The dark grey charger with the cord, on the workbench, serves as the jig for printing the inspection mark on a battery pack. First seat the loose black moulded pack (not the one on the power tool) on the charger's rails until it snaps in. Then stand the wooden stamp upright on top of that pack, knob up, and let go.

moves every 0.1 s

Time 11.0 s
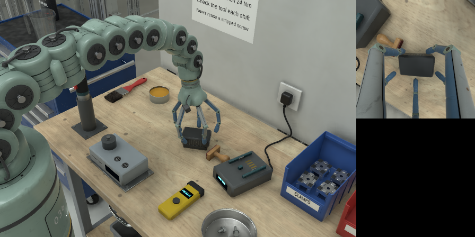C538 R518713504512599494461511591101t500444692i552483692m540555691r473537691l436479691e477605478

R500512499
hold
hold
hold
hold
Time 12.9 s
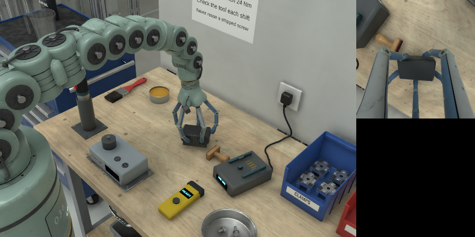C538 R517713504512599494460511591080t500461693i539487693m535548692r477532695l447483692e477604478

R509446492499488500500t500511497
R520444481498482500500t500516496
R531454468496477500500t500522494
R541470458496475499500t500523494r509487497
R545485452496475499500t500524494i495502499l513505499
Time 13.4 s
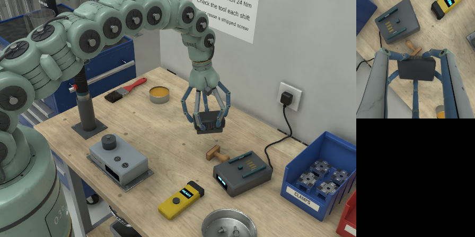C538 R529689492515599494433515572079t500461692i539487693m535548692r477532695l447483692e481586467

R546496451496475500500
R545502453496477499500
R540505458497482499500
R533506464498487499500
R524508473
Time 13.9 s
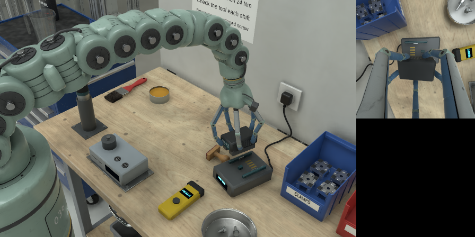C538 R550690469517598494412518543079t500462692i538488693m535548692r476533695l448483692e494591451

R518508482
R509509491
R503509496
R500505499
R499501500
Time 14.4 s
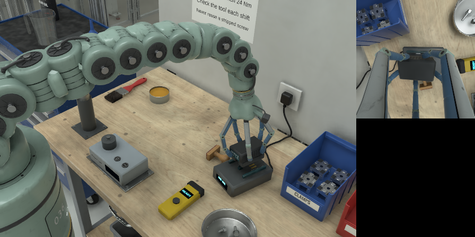C538 R555694464518598495411519542079t500462692i538488693m535548692r476533695l448483692e498596448

hold
hold
hold
R501504499500499500500
R503508498500499501500
R502510498
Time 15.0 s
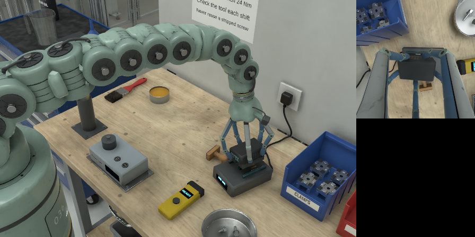C538 R556696463518598495411519541079t500462692i538488693m535548692r476533695l448483692e498598447

R501508500
R500505501
R500503501
R500502501
R499501502501500501500
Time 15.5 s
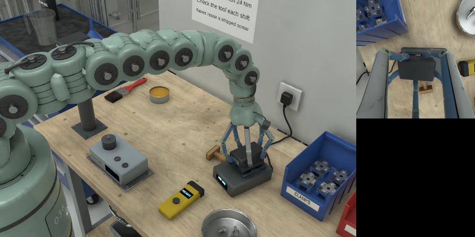C538 R556700463518598495411518541079t500462692i538488693m535548692r476533695l448483692e499601447

R499502500504500502500t500504500
R501504498507500504500t500508499i494502500
R501506497507500504500t500512498i494502499
R502509497505500503500t500517496i493502499
R501511498t500521494l514504499
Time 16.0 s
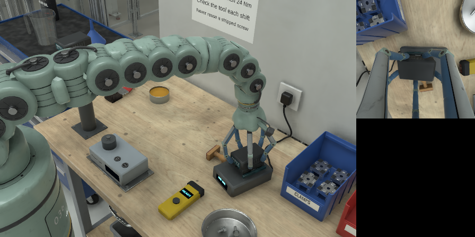C538 R556701463513599502410511542080t500461693i538488693m535548692r477532695l448483692e502603442

R500513499t500523494
R499513500
R499513500
R499513500
R499511500
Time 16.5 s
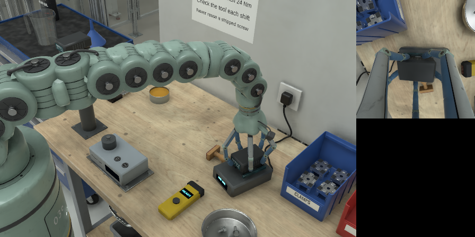C538 R557703462513599504410510542079t500463692i537488693m535548691r476533695l448483692e503605441

R498505500
R498500501
R498497501
R498495501
hold
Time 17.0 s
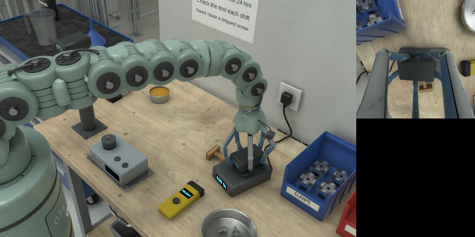C538 R556703462512599504410509542080t500463692i536488693m535548692r476534695l448483692e502604441

hold
Rt500504499
Rt500505499
Rt500508498
Rt500512498
Rt500515497
Rt500480501i518494502m509512500r489515501l482494500
Rt500480501m511515498l482494499
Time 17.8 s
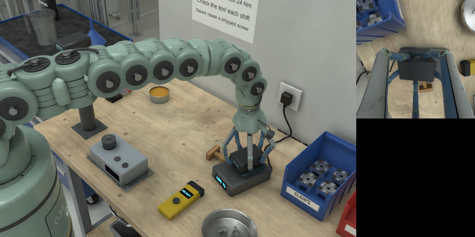C538 R556702463512599503410510542084t500460693i540487694m536550692r475535695l446483693e502604441

Rt500480501i518494501m511515499r489515501l482494499
R499502499t500480499i513496499m503504500r492511499l494498499
Rt500486498i510497498m497496501r495507497l501500500
Rt500493498i509497497m495494500r496505496l504501500
R500501500t500501499i504499498r498503497l504501500
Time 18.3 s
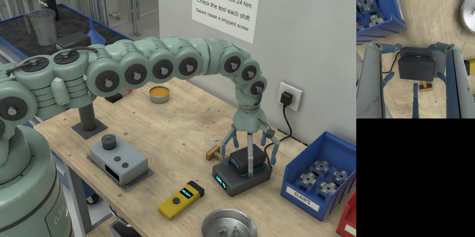C538 R556702462513599503410510542128t500429692i564479693m543559692r461554693l431478692e502603441

Rm498498500
Rr499501499
hold
hold
R500490500t500505500i496501499m497496500r503496500l505501500e498492504
R499478502t500511500i491503499m494491500r506492500l510503500
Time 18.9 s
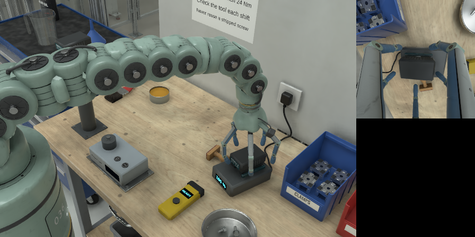C538 R557699462513599504410510542120t500434691i563480692m539554692r461554692l436479692e502602442

R492467510499499500500t500510500i490503500m493491500r507491500l511503500
R484465517499497501500t500507500i488504500m493490500r507491500l511504500
R472476531498492503500t500504500i488504500m493490500r507490500l511504500
R461495541497487506500t500504500i489504500m493490500r507490500l511504500
R458511546497485507500t500506500i489504500m493490500r507490500l511504500
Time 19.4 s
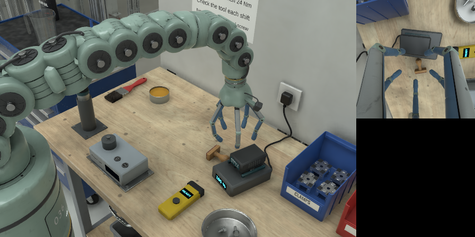C538 R543689476508600502405507530086t500446691i545486692m527538692r472538692l455485692e496591450

R460520543497485506500t500511500i495502500m497496500r503496500l505502500
R467529534498486505500t500512500i495501500m497496500r503496500l505502500
R477535525499489505500t500503500i494502499m496495499r504495499l506502499
R487535514500493503500t500512498i478507495m487482495r514481495l522507495
R494531506t500501500i499500500m499499500r501499500l502501500
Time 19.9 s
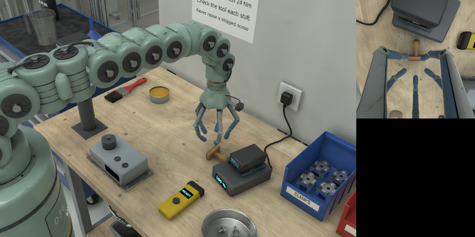C538 R530705490500600499401500511050t500462690i526491689m516523689r484522689l473491689e492604461

R498523501t500501501i507498502m505506502r496506502l493498502
R500515501501500500500l489496502
hold
R500502500r499501500
R500500500i501500500
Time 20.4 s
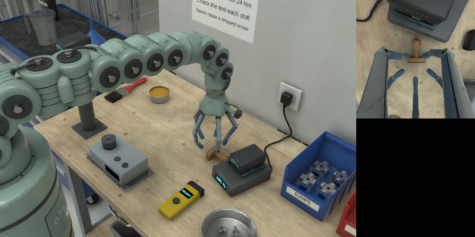C538 R530710490500600500401500511067t500460692i537488692m523532692r477532692l462488691e493609461

hold
hold
R500509500
R500518499
R500522499
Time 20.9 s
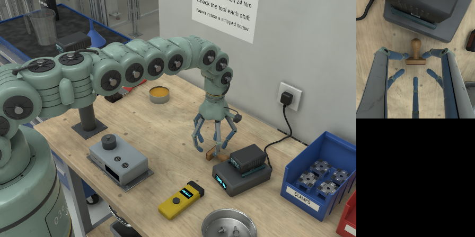C538 R529715490500600500401500511068t500460692i538488692m523532692r477532692l462488691e493613461

R500518500
R500514500
R499511500
R497506502
R494503505
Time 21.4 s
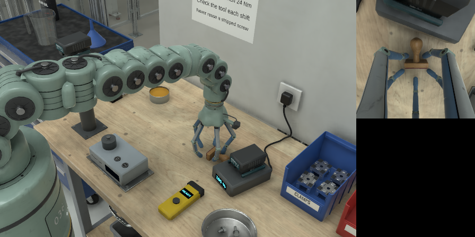C538 R529721491500600500401500511068t500460692i538488692m523532692r477532692l462488691e493618461

R490501508
R487500511
R483499515
R481500518
R479500520
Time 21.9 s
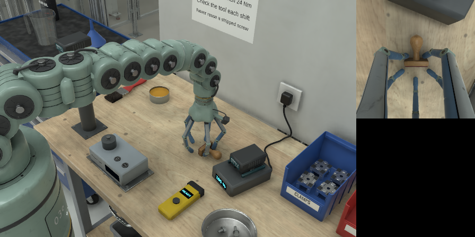C538 R521721498500600500401500511068t500460692i538488692m523532692r477532692l462488691e489616466

R478499520
R480499519
R483499516
R487500512
R490500509
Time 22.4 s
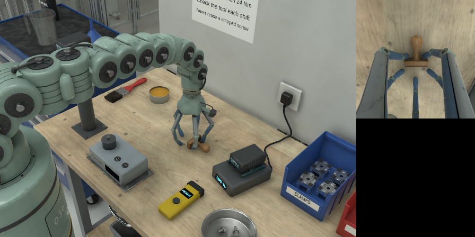C538 R512721506500600500401500511068t500460692i538488692m523532692r477532692l462488691e483614472

Re495498507
hold
hold
R499501499
hold
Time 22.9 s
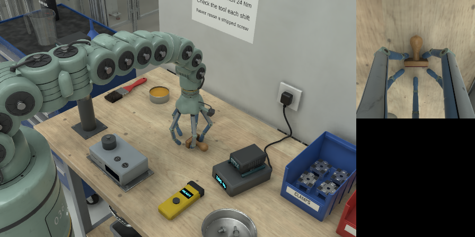C538 R511721507500600500401500511068t500460692i538488692m523532692r477532692l462488691e482614474

R500495500t500506500i495502500m497495500r503495500l505501500
R502486498
R504478496500504501500t500506500i495502500m497495500r503495500l504501500
R507475494501509502500t500502499m498498499r502498499
R512478491503516504500t500510497i487504496m492489496r508489496l512504497
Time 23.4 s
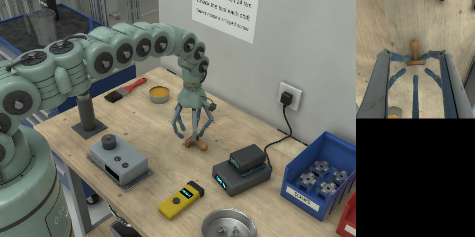C538 R513712505499600502402498520052t500468691i531490691m519526691r481526691l467489691e483607472

R516486486503521506500t500501500i499500500m500499500r500499500l502501500
R518493484503524507500t500498501i502499501
R518499484503525508500
R517504483503524508500
R517510484503523507500
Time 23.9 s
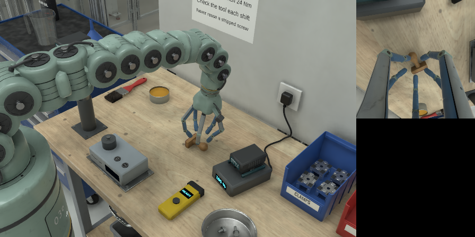C538 R522710497489599510420485558052t500468691i530490691m519526691r481526691l469490691e492608462

R513517488502517505500
R505524494501509503500
R503522498
R500518500500500500500
R501510501
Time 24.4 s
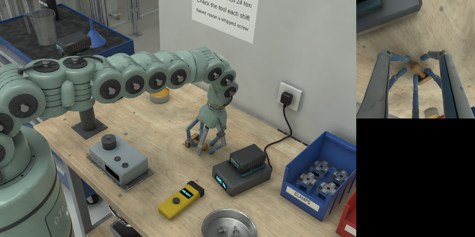C538 R524720495485598513428481567052t500468691i530490691m519526691r481526691l469490691e496621458

hold
hold
hold
Rt500505500i495502500m497496500r503496500l505502500
Rt500511500i489503500m493491500r507491500l510503500
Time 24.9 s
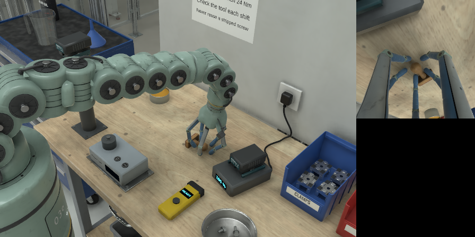C538 R524721495486598513428481567045t500472691i527491692m517524691r483524691l472491691e496621459

Rt500512500i488504500m493490500r507490500l511504500
Rt500510500i490503500m494491500r506491500l511503500
Rt500501499i496501498m497496498r503496498l503501499
Rt500508496i488504494m490487493r510487493l511504495
Rt500516492i479507489m484478488r516478488l520507490
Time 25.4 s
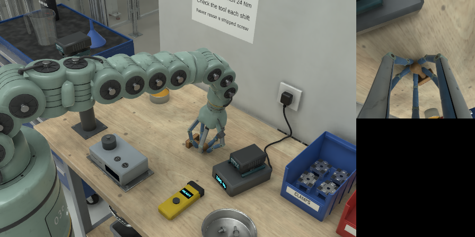C538 R524721495486598513428481566031t500480691i518494690m513518691r487518691l482494690e496621458

Rt500516493i478507490m484478488r516478488l521507490
Ri479507491
Ri480507491
hold
Ri480507491
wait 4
R500495500
R500490500499500499500
R499482501496500495500i480508492m483479489r517478489l519508492
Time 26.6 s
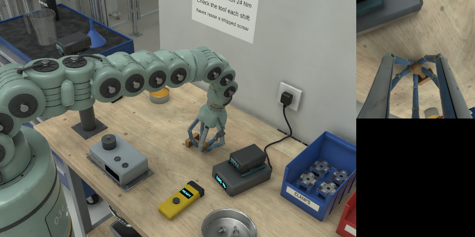C538 R524719495486598513428481567030t500481690i517494690m513518691r487518691l482494690e495619459

R498477502492499491500i480508491l519508491
R496472501489498487500i480508492m483479489r516478489l519508492
R497469501488498485500i480508492m483479489r516479489l519508492
R499466501487499484500i480508492m483479489r517478489l519508492
R500466499486499485500i480508491m483479488l519508491
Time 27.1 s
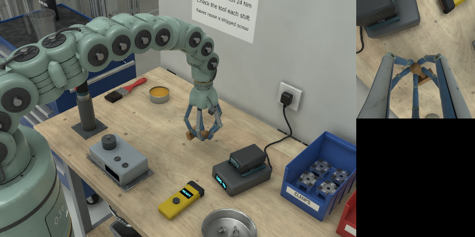C538 R524705494509599496425510566030t500481690i517494690m513518691r487518691l482494690e483598470

R503465497486499485500i480508491m483479488l519508491
R506465495487499484500i481508491m483479488r517478488l519508491
R509467492487499484500i481508491m483479489r517479489l519508492
R512471489486499484500i481508491m483479489r517479489l519508492
R516475485486499484500i481508492m483479489r517479489l519508492
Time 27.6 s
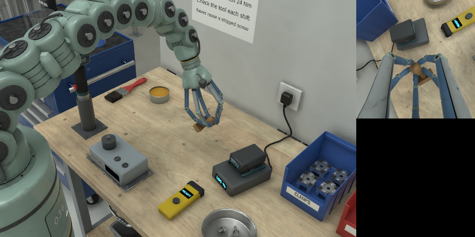C538 R529687489536590474432544558030t500481690i517494690m513518691r487518691l482494689e469589478

R518479482486499484500i481508492m483479489r517478489l519508492
R520485479487499484500i481508492m483479489r517478489l519509492
R521490478487499484500i481508492m483479489r517479489l519509492
R521494478487499484500i481509492m483479489r517479489l518509492
R520496479487498484500i481509492m483479489r517479489l518509492
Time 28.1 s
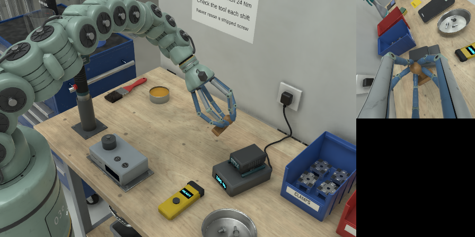C538 R541678477559568457448574543030t500481690i517494690m513518691r487518691l482494689e464595481

R519499480487498484500i481509492m482479489r517479488l518509492
R517501481486499484500i481509492m482479489r517479488l518509492e499536504
R516504484487499483500i481509492m483479489r517479488l518509492
R514507487487498484500i481509492m483479489r517479489l518509492
R512508488488499485500i481509492m482479489r517479489l518509492
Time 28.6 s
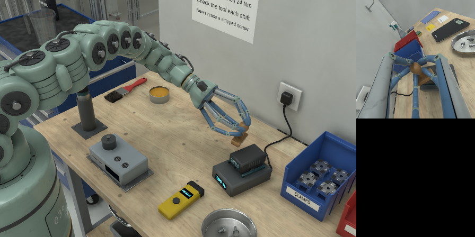C538 R551677468576537446470593522030t500481690i517494690m513518691r487518690l482494689e465613482

R509509491490499487500i481509492m482479489r517479489l518509492
R506507494493499490500i482509492m482480489r517479489l518509492
R504505495495499494500i482509492m482480489r517479489l518509492
Ri482509492m482479489r517479489l518510492
R500502500499499499500i482509492m482479489r518479489l518510492
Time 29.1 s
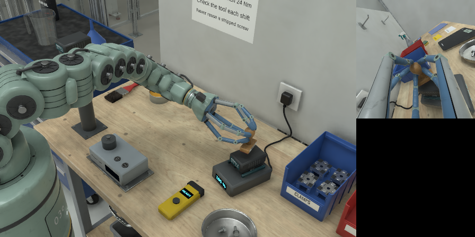C538 R554679464580519444484598511030t500481690i517494690m513518691r487518690l482494689e465628481

R500500500t500514494i482509492m482479489r518479489l518510492
Ri482509492m482479489r518479489l518510492
Ri482509492m482479488r518479488l518510492
R500503499501500501500i482509492m482479488r518479488l518510492
R502508499502500502500i482509492m482480489r518479489l518510492
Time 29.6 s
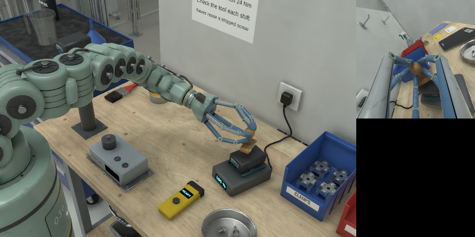C538 R554679464581520444484598511029t500481690i517494690m513518690r487518690l482494689e465628481

R502511499502500503500i482509492m482480489r518479489l518510492
R501510499i482509493m482480489r518479489l518510493
R500508499501500501500i482510493m482479489r518479489l518510493
R500506499i482510492m482479488r518479488l518510492
R501504500i482510492m482480489r518479489l518510492
